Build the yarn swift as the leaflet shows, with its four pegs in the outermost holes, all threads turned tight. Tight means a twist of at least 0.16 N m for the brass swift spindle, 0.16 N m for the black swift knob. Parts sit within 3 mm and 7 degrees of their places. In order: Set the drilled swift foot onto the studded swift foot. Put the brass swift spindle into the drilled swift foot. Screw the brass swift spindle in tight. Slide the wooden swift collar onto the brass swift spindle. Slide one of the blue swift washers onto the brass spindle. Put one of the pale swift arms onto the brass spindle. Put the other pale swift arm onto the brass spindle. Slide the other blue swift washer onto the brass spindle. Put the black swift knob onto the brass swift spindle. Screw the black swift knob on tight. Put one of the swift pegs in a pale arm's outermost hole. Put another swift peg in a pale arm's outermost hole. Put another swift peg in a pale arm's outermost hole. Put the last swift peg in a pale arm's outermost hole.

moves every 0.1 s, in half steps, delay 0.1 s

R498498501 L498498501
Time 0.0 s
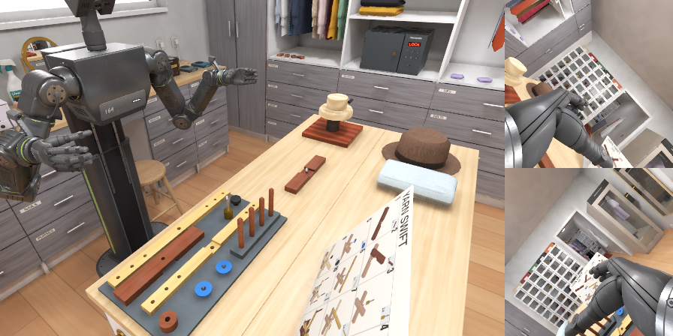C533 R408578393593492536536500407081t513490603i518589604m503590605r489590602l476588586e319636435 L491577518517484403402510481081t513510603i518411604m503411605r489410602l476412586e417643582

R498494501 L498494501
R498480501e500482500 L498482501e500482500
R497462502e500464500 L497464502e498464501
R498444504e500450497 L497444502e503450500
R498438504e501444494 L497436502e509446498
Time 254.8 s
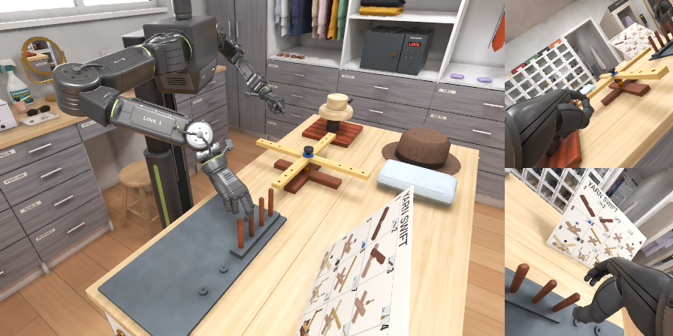C533 R490624385504600495570494429044t513511605i520567606m506568605r492534555l482533550e401556413 L528633553522589460436544563000t528434579i524408602m504467554r492468549l482468546e475584652

R501534503t500505500i500495500m500495500
R501554503t500505500i500495500m500495500
R499564502t500505500i500496500m500495500
R499568502i499498500m500498500
R497568501t501511498i499493499m499494499r500500499l500500499
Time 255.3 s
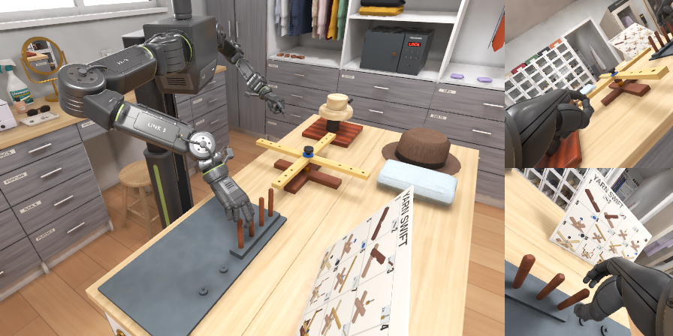C533 R490631385504600496571494430035t513515605i520563606m506563605r492534555l482533550e404556412 L528633554522589460436544563000t528434579i524408602m504467554r492468549l482468546e475584652

R497556501t500502500i500498500m500498500r500499500l501500500
R498542503t500499500i500501500m500499500e532496488
R498522503i500503500m500502500r500500501
hold
Rm500501500
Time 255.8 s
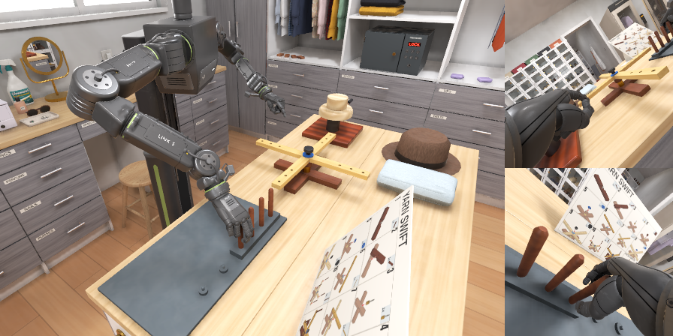C533 R490643385504600496571494430028t513520604i520560605m505559605r492533555l483533550e411556409 L528633553522589460436544563000t528434579i524408602m504467554r492468549l482468546e475584652

hold
hold
Rt500506500i500495500m500495500
Rt500512500i500490500m500489500
Ri500489500m500489500
Rt500503499i500499499m500498499r500500499
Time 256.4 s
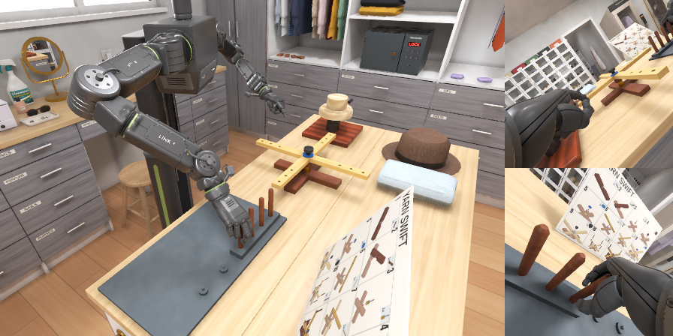C533 R490644385504600496571494430017t513525605i520555605m505554605r492534556l483533550e411556409 L528633553522589460436544563000t528434579i524408602m504467554r492468549l482468546e475584652

Rt500503499i500498499m500498499r500500498l500500498
Rt500504499m500498499
R499494502i500497500r500500498
R499482502r500500498l500501499
R499470502l500501499
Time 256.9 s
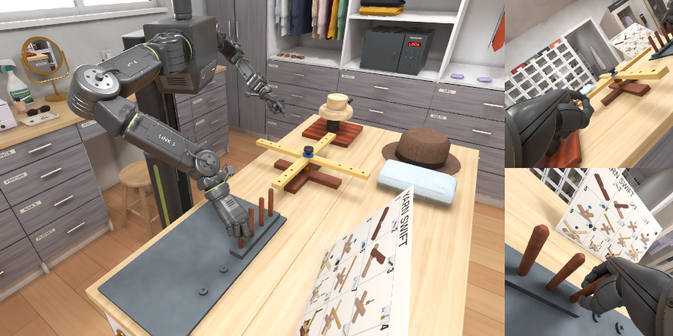C533 R490644385504600495571494430010t513528604i520552605m505551605r492534553l482533548e411556409 L528633553522589460436544563000t528434579i524408602m504467554r492468549l482468546e475584652

R501462503l500501499
R504450505497498498500r500501499
R509436508491498496500
R521422516482496491500
R536414526474492485500
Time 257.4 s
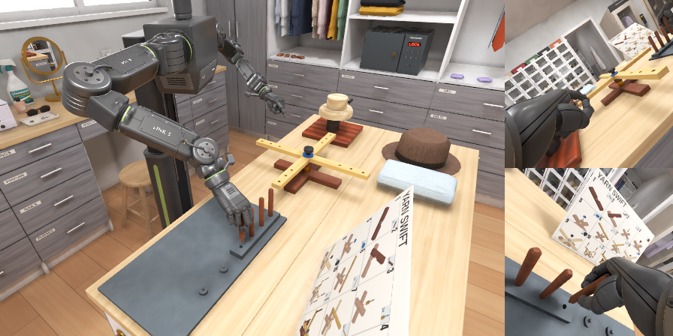C533 R491633386506600492571491431010t513528604i520551605m505551605r492535552l482534547e407555410 L528633553522589460436544563000t528434579i524408602m504467554r492468549l482468546e475584652

R554416538469486482500
R571422549470482480500e515514495
R586432559478478483500
R595440567486474488500
R599452575494472494500
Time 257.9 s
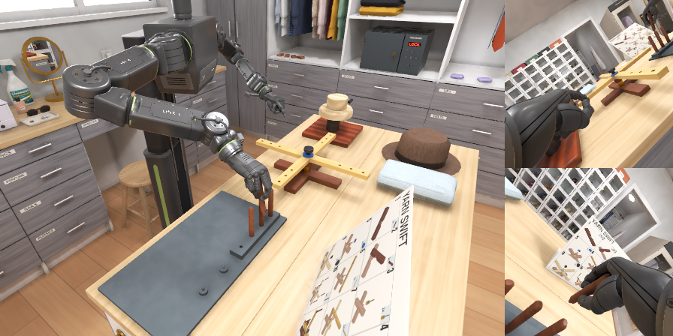C533 R503618393518595476576470442010t513528604i520551605m505551605r492535552l482534547e407556410 L528633554522589460436544563000t528434579i524408602m504467554r492468549l482468546e475584652

R601462583499470497500
R600470588501470498500
R597474593502470497500
R593480595502470497500
R590484600502470497500
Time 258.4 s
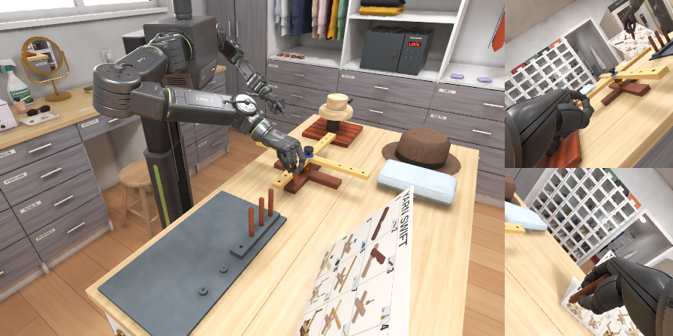C533 R528609413527594479586467461010t513528604i520551605m505551605r492535552l482534547e426554405 L528633553522589460436544563000t528434579i524408602m504467554r492468549l482468546e475584652

R588490603501470498500
R586492606501470498500e610486508
R582496609501470498500e611488513
R577498613501472498500e607490520
R571500614499472497500e606492529
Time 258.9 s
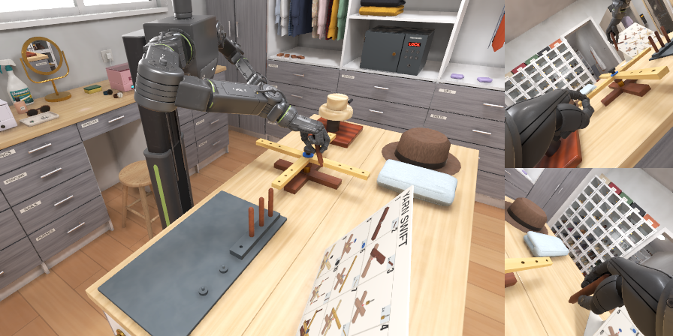C533 R548608435531594486592466481010t513528604i520551605m505551605r492535552l482534547e449551406 L528633554522589460436544563000t528434579i524408602m504467554r492468549l482468546e475584652

R569500617499472497500e604494535
R565502619499470497500e599496539
R561506622501470498500e596504544
R557508621501470498500e590506549
R553510623501470498500e588506555
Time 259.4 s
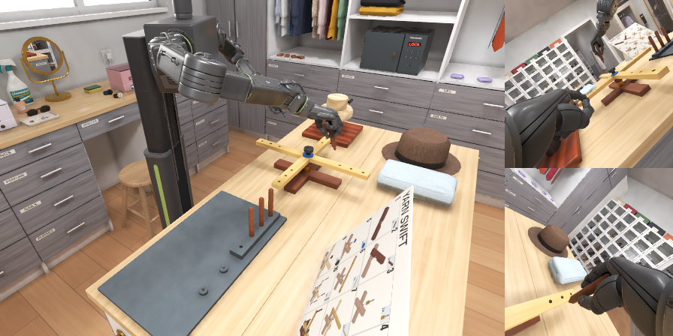C533 R563609461534594493594466501010t513528604i520551605m505551605r492535552l482534547e471550413 L528633554522589460436544563000t528434579i524408602m504467554r492468549l482468546e475584652

R547512624501470498500e586506562
R544512627501472498500e580508567
R539514626502472501500e578504570
R535514626501472510500
R531516621498476521500
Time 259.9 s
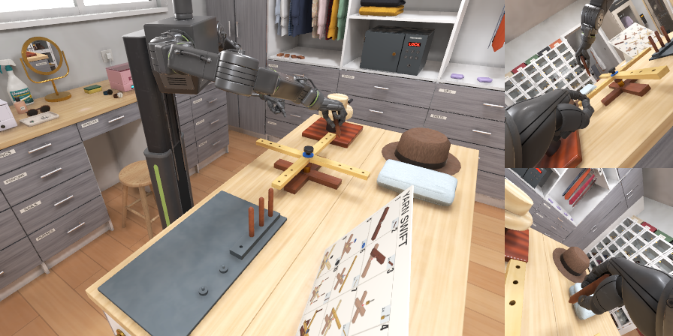C533 R574612488534594501592466521010t513528604i520551605m505551605r492535552l482534547e490552427 L528633554522589460436544563000t528434579i524408602m504467554r492468549l482468546e475584652

R526516610498480532500
R520516604497486537500
R517518602497490537500e559466618
R510520590497492527500e546486602
R504520567499496516500e530514570
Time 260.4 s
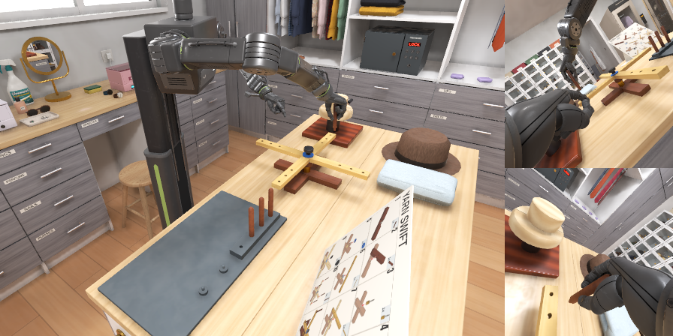C533 R579617512511599503594489534010t513528604i520551605m505551605r492535552l482534547e505545449 L528633554522589460436544563000t528434579i524408602m504467554r492468549l482468546e475584652

R499518538500498507500e514526533
R497510515e507524514
Re502512504
hold
hold
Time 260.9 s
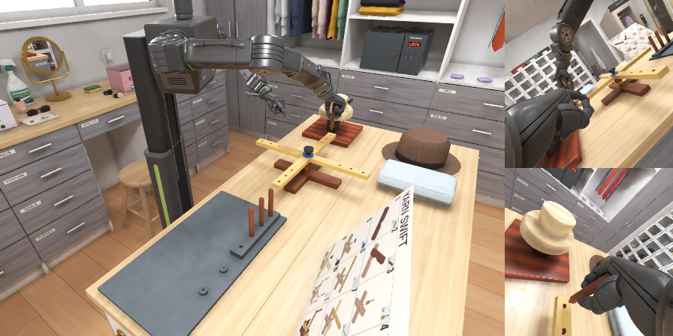C533 R579620519506600502593494535010t513528604i520551605m505551605r492535552l482534547e509548457 L528633554522589460436544563000t528434579i524408602m504467554r492468549l482468546e475584652

hold
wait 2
R496498495
hold
R496498495
hold
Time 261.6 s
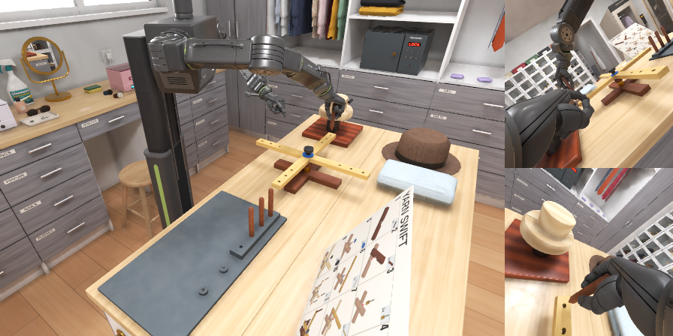C533 R579620519506600502593494535010t513528604i520551605m505551605r492535552l482534547e509548457 L528633554522589460436544563000t528434579i524408602m504467554r492468549l482468546e475584652

Rt501503499m500499500
hold
hold
hold
hold
